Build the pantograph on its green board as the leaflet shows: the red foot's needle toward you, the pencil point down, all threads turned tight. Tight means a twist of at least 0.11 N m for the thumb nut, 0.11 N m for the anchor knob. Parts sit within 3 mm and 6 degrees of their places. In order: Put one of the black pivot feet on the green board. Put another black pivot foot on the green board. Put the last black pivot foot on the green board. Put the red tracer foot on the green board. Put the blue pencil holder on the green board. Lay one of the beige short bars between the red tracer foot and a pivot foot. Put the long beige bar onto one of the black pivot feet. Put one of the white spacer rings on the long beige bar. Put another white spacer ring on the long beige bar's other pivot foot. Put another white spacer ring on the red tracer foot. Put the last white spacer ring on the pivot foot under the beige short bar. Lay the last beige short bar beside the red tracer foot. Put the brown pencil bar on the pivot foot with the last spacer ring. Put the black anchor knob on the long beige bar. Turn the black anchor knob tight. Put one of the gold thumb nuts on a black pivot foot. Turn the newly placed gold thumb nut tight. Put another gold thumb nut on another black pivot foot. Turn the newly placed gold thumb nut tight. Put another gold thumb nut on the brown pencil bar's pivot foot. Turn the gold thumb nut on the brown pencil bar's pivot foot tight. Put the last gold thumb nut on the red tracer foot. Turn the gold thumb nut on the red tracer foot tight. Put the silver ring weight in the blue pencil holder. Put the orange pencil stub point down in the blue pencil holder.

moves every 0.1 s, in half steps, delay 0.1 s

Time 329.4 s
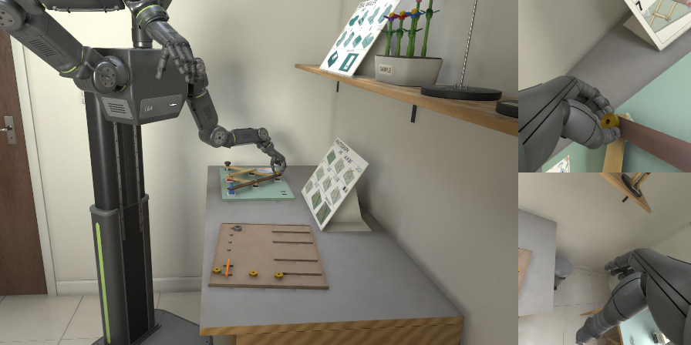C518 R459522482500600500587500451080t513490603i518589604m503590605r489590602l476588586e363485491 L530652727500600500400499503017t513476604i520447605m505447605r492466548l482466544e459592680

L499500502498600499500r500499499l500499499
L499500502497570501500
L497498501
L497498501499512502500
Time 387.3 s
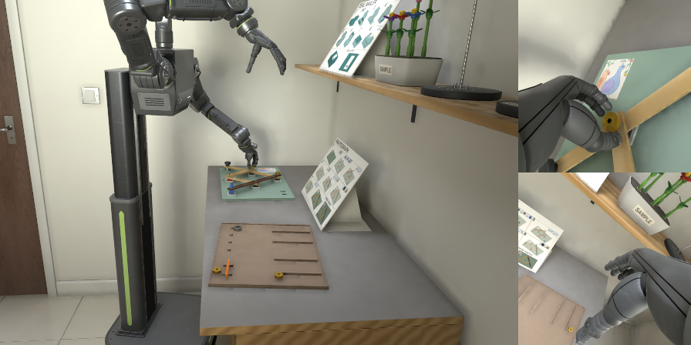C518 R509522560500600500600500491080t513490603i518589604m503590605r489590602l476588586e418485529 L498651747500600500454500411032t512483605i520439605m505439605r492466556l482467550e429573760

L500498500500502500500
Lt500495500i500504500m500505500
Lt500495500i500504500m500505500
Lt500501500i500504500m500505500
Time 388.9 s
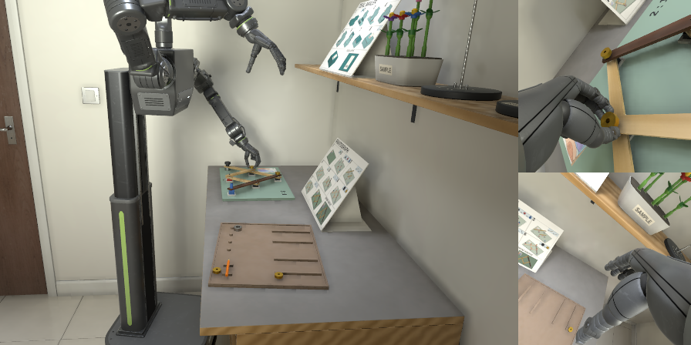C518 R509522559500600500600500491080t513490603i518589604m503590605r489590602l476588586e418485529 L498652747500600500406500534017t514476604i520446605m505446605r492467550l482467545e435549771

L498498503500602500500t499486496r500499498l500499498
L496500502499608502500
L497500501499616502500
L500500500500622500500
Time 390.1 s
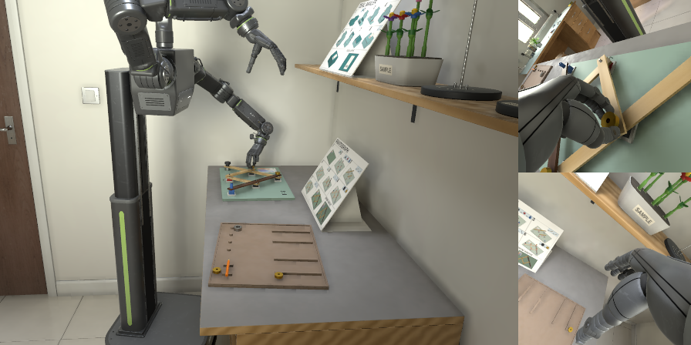C518 R509522559500600500600500491080t513490603i518589604m503590605r489590602l476588586e418485529 L499652747500600499554500584017t514476604i521446605m506446605r492465547l482465542e458560759

Lt497490497i499503499m499506498
hold
hold
hold
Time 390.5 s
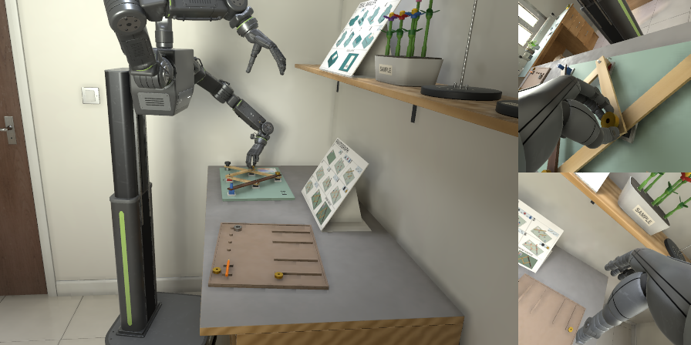C518 R509522560500600500600500491080t513490603i518589604m503590605r489590602l476588586e418485529 L499652747500600499555500583017t513476604i520446605m504446605r491464547l482465542e458560759

L499500497
hold
L499500497
Lt499488497i499504499m501507498
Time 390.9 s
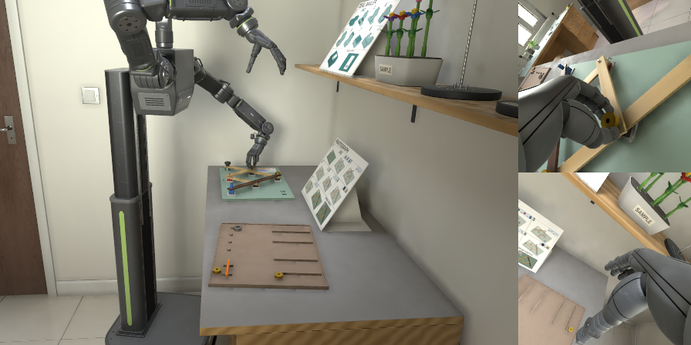C518 R509522560500600500600500491080t513490603i518589604m503590605r489590602l476588586e418485529 L499652747500600499555500583017t513476604i520446605m505446605r491464547l482465542e458560759

Lt499486496i499505499m500508497
Lm500508497
Lt499488497m500507498
Lt499496499i500502499m500503499
L498498499500496500500t500501500i500499500m500499500
L498496499500470500500t500501500
L497496501500434500500t500502500i500498500m500498500
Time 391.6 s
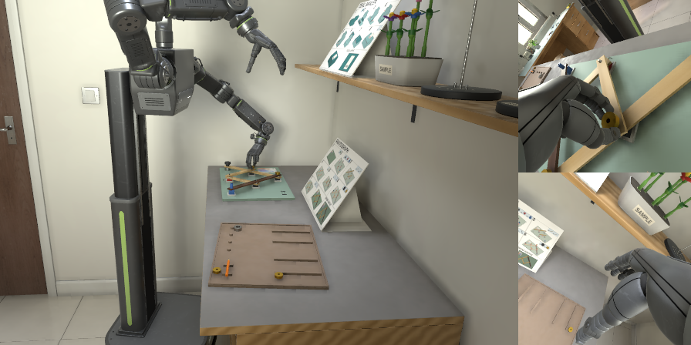C518 R509522560500600500600500491080t513490603i518589604m503590605r489590602l476588586e418485529 L499652746500600499554500584020t513477605i520445605m505445605r491464547l482465542e458560759

L497496501500400500500t499502500i500497500m500497500
L496496502500378500500t499505500i500495500m500495500r500500501l500500501
L495496501500366500500m500495500r500501503l500501503
L495498501500362500500t500503500r501503504l501503503
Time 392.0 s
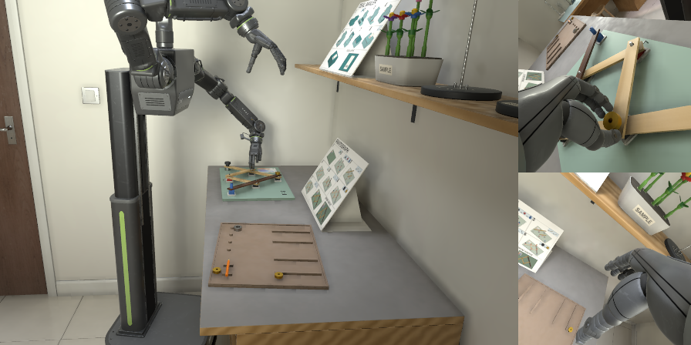C518 R509522560500600500600500491080t513490603i518589604m503590605r489590602l476588586e418485529 L499651746500600500495500600027t513481605i520441605m505441605r491464547l481465543e450556764

L496498502500360500500r500501505l500501503
L498496503498362499500l501502503
L496496502498378499500r500500502
L495498501500400500500r500500502l501501502
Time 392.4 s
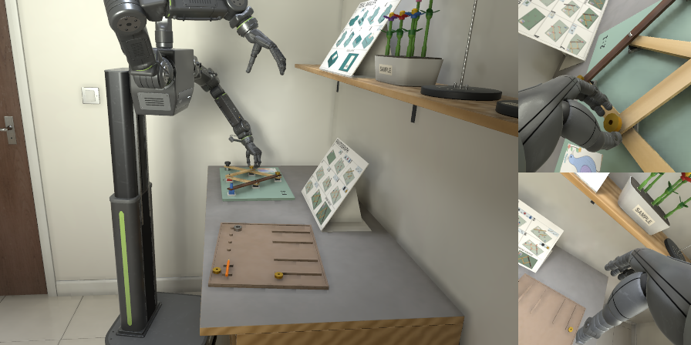C518 R509522560500600500600500491080t513490603i518589604m503590605r489590602l476588586e418485529 L499651747500600500422501563031t513483605i520439605m505438605r491466552l482467547e440548770

L495500501502416501500
L496500500500414500500r500500502l500500501
L497500498500396500500l500500501
L498500496501376498500
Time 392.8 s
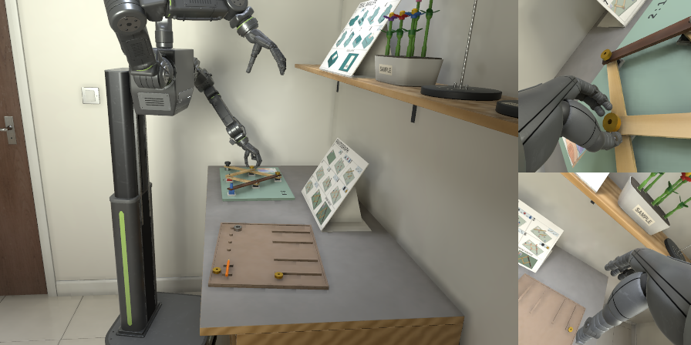C518 R509522560500600500600500491080t513490603i518589604m503590605r489590602l476588586e418485529 L498651747500600500401500511031t513483605i520439605m505438605r492466554l482468549e433549771

L498500496501364498500r500500501
L498500496500366500500l500499501
L499500497500374500500e491600448
L499500497500396500500
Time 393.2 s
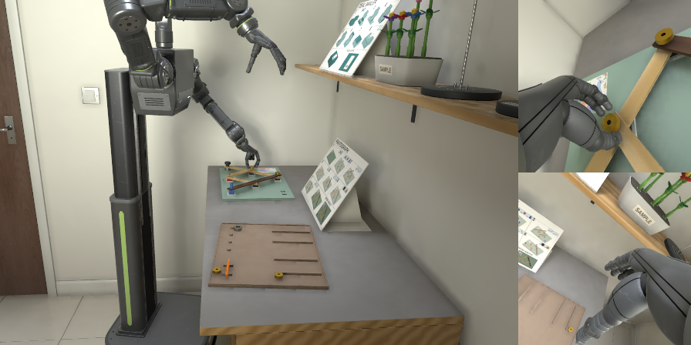C518 R509522560500600500600500491080t513490603i518589604m503590605r489590602l476588586e418485529 L498651747500600499423499436031t513483605i520439605m505438605r492466555l482468550e427562766

L499500497502436501500
hold
hold
hold
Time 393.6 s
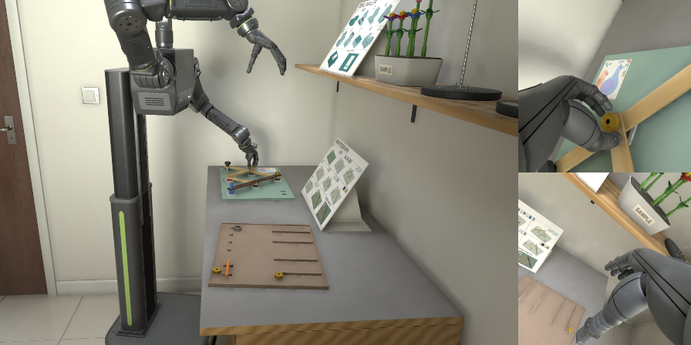C518 R509522560500600500600500491080t513490603i518589604m503590605r489590602l476588586e418485529 L498651746500600500452499412031t513483605i520439605m505438605r492466556l482467550e428573760

hold
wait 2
L499500502
hold
hold
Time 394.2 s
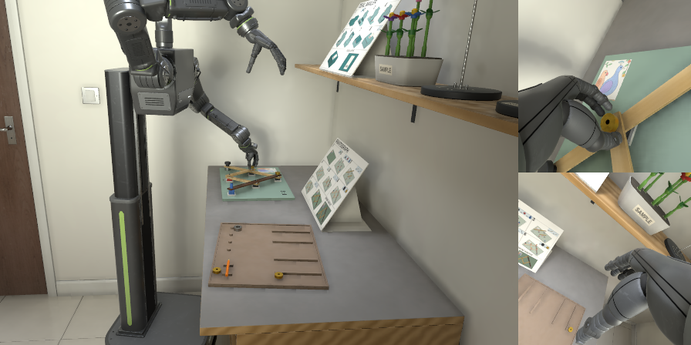C518 R509522560500600500600500491080t513490603i518589604m503590605r489590602l476588586e418485529 L499651746500600500452500412031t513483605i520439605m505438605r492466556l482467550e428573760

hold
Lt500498500i499501500m500501500
Lt500494500i499505500m500505500
hold
L498498499501502498500t500495500i500505500m500505500
Lt500495500i500505500m500505500
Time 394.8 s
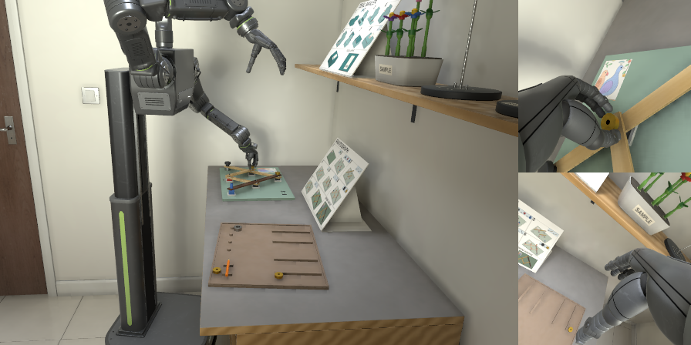C518 R509522560500600500600500491080t513490603i518589604m503590605r489590602l476588586e418485529 L499651747500600500452500412023t513479605i519443605m505442605r492466556l482467550e428573760

Lt500501500i500504500m500505500
Li500505500m501500500
L497500501500506500500t500494499i500501500m500502499
L497500501500528500500t501487497i500502499m500503498r500500498l500500499
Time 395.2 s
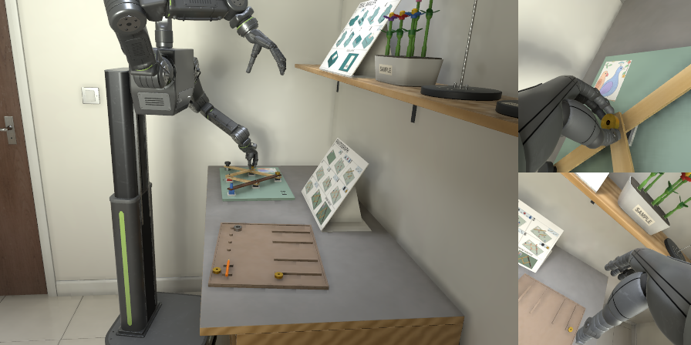C518 R509522560500600500600500491080t513490603i518589604m503590605r489590602l476588586e418485529 L499651746500600500451500413020t513479605i520447606m505445606r492466556l482467550e428573760

L497502498500556500500t501485496i499503498m500505498l501500498
L497500501500584500500t501488496i499504498r500500497e505428543
L497500501500602500500t500488497i499506499m500506498l501499498
L496500502500610500500t499487496i499507498m500507497r500500498l501500498
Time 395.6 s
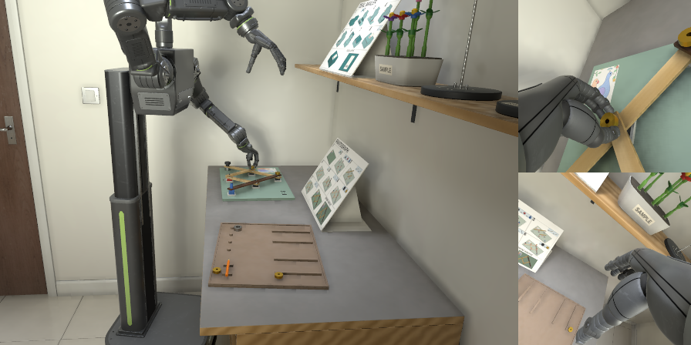C518 R509522559500600500600500491080t513490603i518589604m503590605r489590602l476588586e418485529 L499652746500600500429501430017t514475604i520446605m505445605r492466554l482467548e427567764

L497500501500614500500t499485496m500508497r500500498l500500498
L496498502500614500500r500500498l500500498
L495498504500614500500m499507498r500500498l500500498
L496500502499606502500r500500498
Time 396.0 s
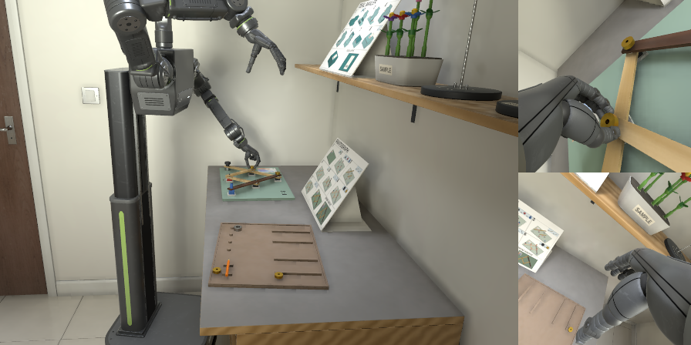C518 R509522560500600500600500491080t513490603i518589604m503590605r489590602l476588586e418485529 L498652746500600501400501491016t514476605i520447605m506446605r492466551l482467546e430553770

L498500503500598500500t499485495r500500498l500500498
L501498503500598500500
L498500503500604500500e547500491
L498500503501610503500r500499499l500499499
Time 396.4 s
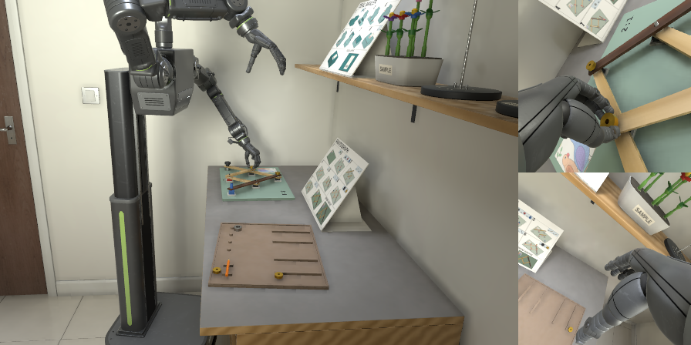C518 R509522560500600500600500491080t513490603i518589604m503590605r489590602l476588586e418485529 L498652746501600500414501552016t514475605i519447605m504446605r492466549l482467544e438548771

L496500502501612503500
L499500502502614501500
L499500502500614500500
L499500502502614501500t498485495r500499499l500499500
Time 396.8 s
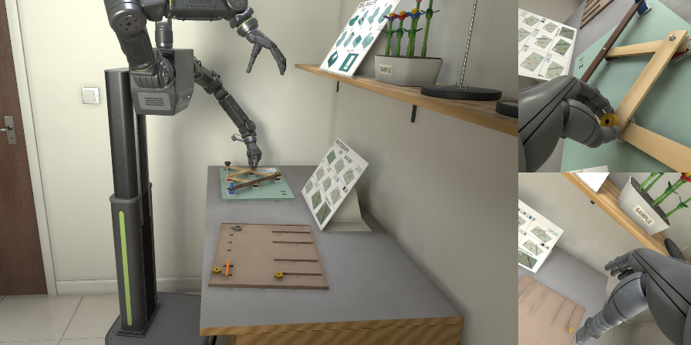C518 R509522560500600500600500491080t513490603i518589604m503590605r489590602l476588586e418485529 L498652747501600500475500597016t514475604i520447605m504446605r492466548l482466543e448553766

L500500500502614501500
L500500500502608501500
L501500498502600501500
L501500498500576500500
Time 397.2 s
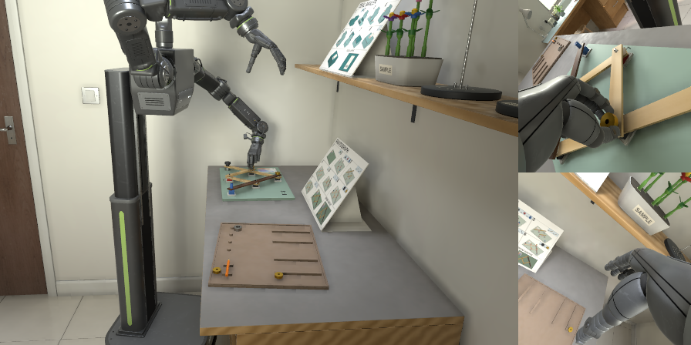C518 R509522560500600500600500491080t513490603i518589604m503590605r489590602l476588586e418485529 L498652747501600500534500594016t514475604i520447605m504446605r492465547l482465543e455558762

L501500498500544500500t497486495r499499500
hold
hold
hold
